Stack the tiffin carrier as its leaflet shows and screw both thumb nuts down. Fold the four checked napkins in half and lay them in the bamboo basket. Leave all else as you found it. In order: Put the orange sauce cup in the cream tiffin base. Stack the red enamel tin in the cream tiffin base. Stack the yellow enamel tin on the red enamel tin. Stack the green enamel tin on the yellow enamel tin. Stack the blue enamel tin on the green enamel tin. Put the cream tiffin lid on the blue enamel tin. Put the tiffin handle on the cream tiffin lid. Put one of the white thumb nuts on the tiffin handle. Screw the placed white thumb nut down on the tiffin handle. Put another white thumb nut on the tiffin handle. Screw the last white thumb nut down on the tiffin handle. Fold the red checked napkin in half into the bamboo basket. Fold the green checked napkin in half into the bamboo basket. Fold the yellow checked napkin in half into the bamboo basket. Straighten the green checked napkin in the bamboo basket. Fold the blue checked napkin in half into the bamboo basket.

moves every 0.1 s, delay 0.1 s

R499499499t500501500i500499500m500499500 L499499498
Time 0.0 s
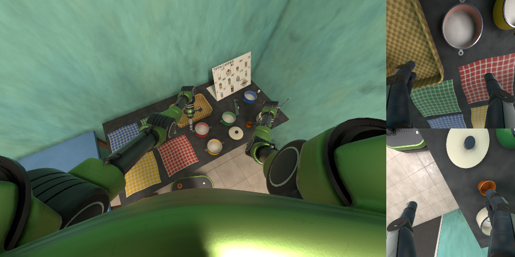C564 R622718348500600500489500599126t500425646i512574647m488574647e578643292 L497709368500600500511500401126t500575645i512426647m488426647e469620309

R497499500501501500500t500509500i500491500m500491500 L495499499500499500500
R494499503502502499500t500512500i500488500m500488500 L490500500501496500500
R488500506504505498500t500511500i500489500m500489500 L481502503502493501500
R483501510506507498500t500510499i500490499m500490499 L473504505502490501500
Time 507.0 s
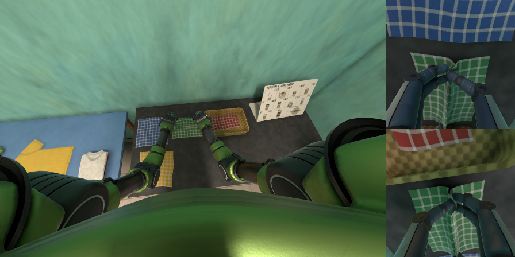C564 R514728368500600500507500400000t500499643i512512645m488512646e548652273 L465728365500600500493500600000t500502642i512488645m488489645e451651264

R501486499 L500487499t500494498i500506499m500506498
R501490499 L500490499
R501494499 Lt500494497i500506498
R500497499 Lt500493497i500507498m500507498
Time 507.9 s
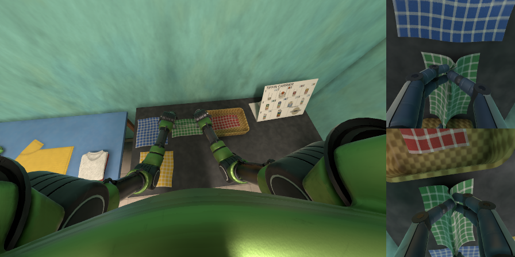C564 R514723368500600500507500400000t500499643i512512645m488512646e548652272 L465723365500600500493500600000t500502643i512489646m488489646e451652264

R500489498 L500488498
R500485498 L500484498
R500480497 L500479498
R500475498 L500475498
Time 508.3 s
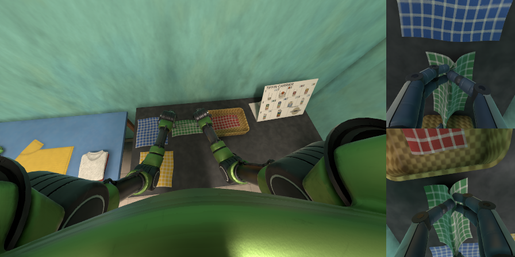C564 R514719368500600500507500400000t500499643i512512645m488512646e549652271 L465719365500600500493500600000t500502643i512489645m488489646e451652262

R501472496 L500471496
R501469495 L501469493
R501469490 L501469489
R502471486 L502471484
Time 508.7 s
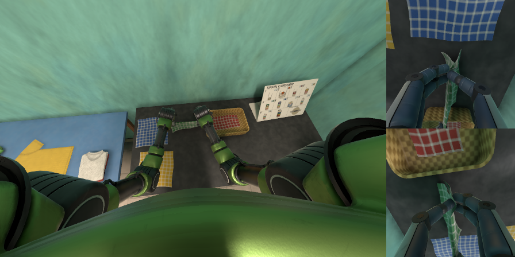C564 R514709366500600500507500400000t500499643i512512645m488512646e549653269 L465709363500600500493500600000t500502643i512489645m488489646e450652260

R502475480 L502475479
R502479475 L503479473
R503483470500499500500 L503484468499499500500
R503487465 L504487464
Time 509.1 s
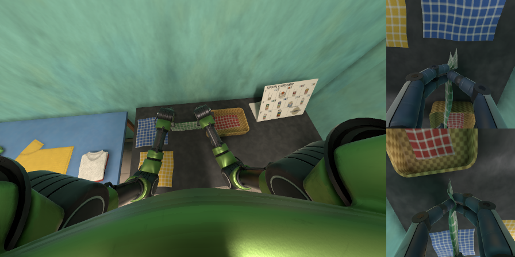C564 R514702359500600500507500400000t500499643i512512645m488512646e552654263 L466702356500600500493500600000t500502643i512489645m488489646e450654253

R504489463 L504489461
R504490462500499500500 L504490460500499500500
R504490462 L504491460500499500500
R504490462499498500500 L504491461500498500500
